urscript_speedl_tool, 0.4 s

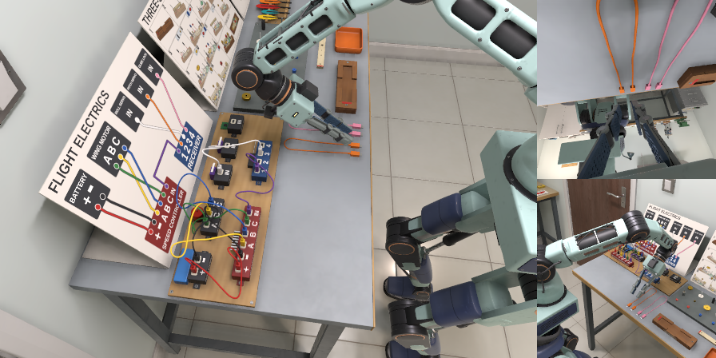R 174 694 617, 79 61 -9, 4 9 100, 24. Base. Camera 764, -1 82 57, 100 1 0

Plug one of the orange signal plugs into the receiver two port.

speedl(in_tool([0.016, 0.047, 0.069, 0.05, -0.21, 0.30]), a=5)
rq_move(211)
set_base([0.000, 0.000, 0.000])
